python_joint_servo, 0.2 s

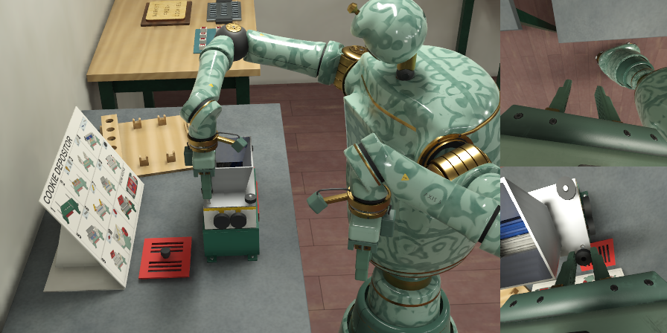R joints 110 33 -103 101 -110 98 -128, 479 -135 193, -1 1 -100, 27 96 1, 26. L joints 169 78 -134 130 164 -129 65, 312 348 327, -1 1 -100, -52 -85 0, 42. Torso joints 325. Base. Camera 733 1142 1125, -23 -80 -56, -96 29 -2
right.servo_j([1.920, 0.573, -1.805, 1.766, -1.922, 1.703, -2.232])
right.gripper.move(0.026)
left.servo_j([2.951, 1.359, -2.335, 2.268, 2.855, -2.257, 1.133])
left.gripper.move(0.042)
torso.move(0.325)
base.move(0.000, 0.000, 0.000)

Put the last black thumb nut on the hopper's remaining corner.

right.servo_j([1.908, 0.573, -1.814, 1.779, -1.938, 1.689, -2.220])
right.gripper.move(0.016)
